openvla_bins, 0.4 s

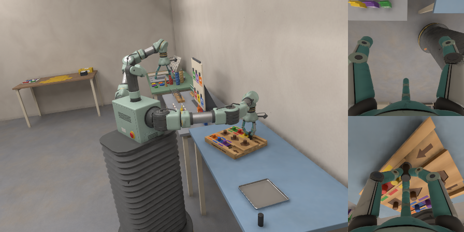R 497 108 1635, 11 92 37, -70 33 -63, 16, tips 0 -16 146, 13 8 146, -16 9 146. L -63 -313 1979, 11 92 37, 64 22 -74, 142, tips 0 82 147, 71 -41 147, -71 -41 147. Base. Camera 1648, -11 -92 -37

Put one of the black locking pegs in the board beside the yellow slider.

129 134 131 128 128 128 3 128 128 128 128 128 128 128 128 128 128 128 128 128 128 128 255 128 128 128 128 128 128 128 128 128 128 128 128
